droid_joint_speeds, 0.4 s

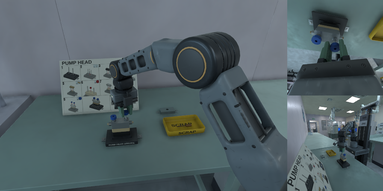R joints -36 34 81 0 65 -169, 486 310 147, 0 1 -100, 41 -91 -1, 24. Torso joints 456. Base. Camera -86 253 544, 87 -3 -49, -5 -100 -2

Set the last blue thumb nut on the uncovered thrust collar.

[0.00, 0.02, 0.00, 0.00, -0.02, -0.02, 1.00, 0.000, 0.000, 0.000, 0.000]
